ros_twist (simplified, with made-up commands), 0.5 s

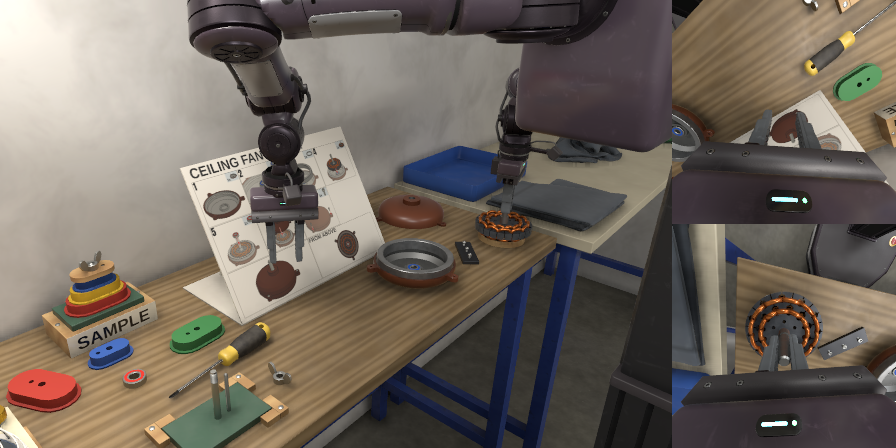R 345 -352 85, 0 0 -100, -32 95 0, 14. L 453 240 131, 0 0 -100, 59 81 0, 34. Base. Camera -214 796 577, 64 -65 -41, -71 -70 1

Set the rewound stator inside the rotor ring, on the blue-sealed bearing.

right_twist: {linear: {x: 0.015, y: 0.107, z: 0.139}, angular: {x: 0.02, y: 0.00, z: 0.09}}
right_gripper: {position: 0.000}
left_twist: {linear: {x: -0.001, y: -0.001, z: 0.001}, angular: {x: 0.00, y: 0.00, z: 0.00}}
left_gripper: {position: 0.034}
cmd_vel: {linear: {x: 0.000, y: 0.000}, angular: {z: 0.000}}
